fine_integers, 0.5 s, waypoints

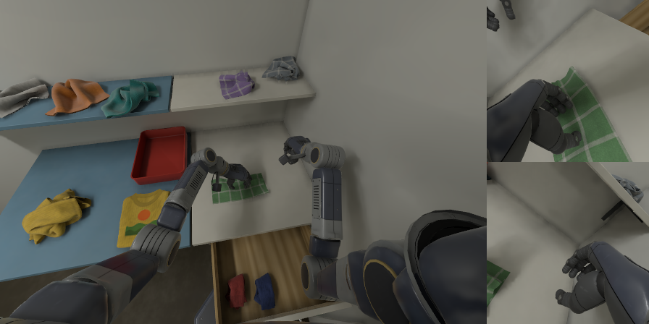R 532 -273 932, 20 0 -98, 98 0 20, 28, tips 15 25 124, 21 69 125, 4 69 125, -13 69 122, -28 71 109. L 520 -70 785, 0 -2 -100, -3 100 -2, 40, tips 15 -20 124, 21 -74 125, 4 -74 125, -13 -75 122, -27 -77 109. Base. Head -10 52. Camera 112 -19 1490, 60 -10 -79, -17 -98 0
53242,-27294,93206,21104,21164,2169,2844,1496,2513,12427,2078,6861,12504,423,6853,12505,-1262,6887,12173,-2762,7066,10940,51964,-6995,78519,-429,31385,-281,3975,1494,-1959,12432,2123,-7441,12505,383,-7428,12537,-1274,-7454,12196,-2747,-7657,10919,0,0,0,-1741,9064

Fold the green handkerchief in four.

53238,-27277,93175,21107,21171,2169,2835,1507,2487,12432,2076,6845,12500,402,6934,12558,-1259,6892,12170,-2712,7106,10872,51953,-7045,77485,-448,31383,-276,4003,1505,-1916,12431,2120,-7447,12503,386,-7434,12533,-1271,-7460,12193,-2741,-7675,10918,18,2,2,-1740,9062
